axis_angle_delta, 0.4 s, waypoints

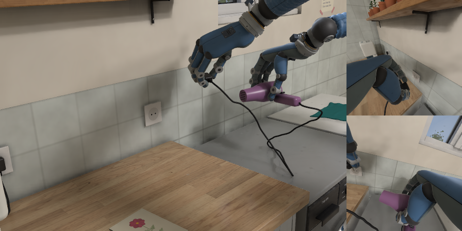R 870 -141 1119, 23 22 -95, 94 -31 16, 72, tips 27 23 198, 36 121 200, 7 121 200, -21 122 194. L 946 101 1216, 47 -15 -87, -36 -93 -4, 30, tips 27 -49 197, 37 -106 199, 7 -103 200, -22 -99 194. Camera 61 1062 1493, 71 -63 -31, -68 -73 -5

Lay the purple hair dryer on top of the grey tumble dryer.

right position: 0.3 -2.3 -13.1; rotation: -0.24 0.96 -0.12 0.5; gripper: 5.7; thumb: 0.2 3.5 -0.6; index: 0.0 -1.9 -0.3; middle: 0.0 -0.9 -0.2; ring: 0.0 -0.4 0.0
left position: 2.1 2.3 -14.0; rotation: -0.72 -0.20 -0.66 0.5; gripper: 1.5; thumb: 0.3 -2.9 -0.9; index: 0.0 1.8 -0.5; middle: 0.0 1.2 -0.5; ring: 0.0 0.0 0.0
